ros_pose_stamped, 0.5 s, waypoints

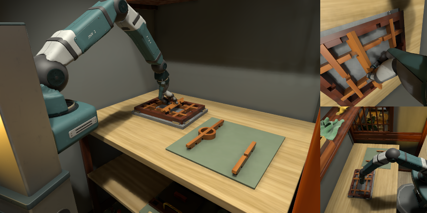R 658 -181 59, 32 -67 -67, 17 74 -65, 2, tips 16 34 124, 16 58 125, 6 45 62. Base. Camera -347 -526 452, 86 37 -36, 38 -92 -3
pose: {position: {x: 0.6577, y: -0.1810, z: 0.0595}, orientation: {x: 0.019, y: 0.914, z: -0.360, w: 0.185}}
gripper: {position: 0.0021}
thumb: {thumb_x: 0.0161, thumb_y: 0.0343, thumb_z: 0.1240}
index: {index_x: 0.0158, index_y: 0.0576, index_z: 0.1254}
middle: {middle_x: 0.0064, middle_y: 0.0452, middle_z: 0.0623}
base: {forward: 0.0000, left: 0.0000, turn_left: 0.000}

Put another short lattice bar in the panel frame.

pose: {position: {x: 0.6625, y: -0.1825, z: 0.0573}, orientation: {x: 0.019, y: 0.914, z: -0.359, w: 0.186}}
gripper: {position: 0.0001}
thumb: {thumb_x: 0.0169, thumb_y: 0.0504, thumb_z: 0.1181}
index: {index_x: 0.0190, index_y: 0.0412, index_z: 0.1189}
middle: {middle_x: 0.0063, middle_y: 0.0452, middle_z: 0.0623}
base: {forward: 0.0001, left: 0.0000, turn_left: 0.000}
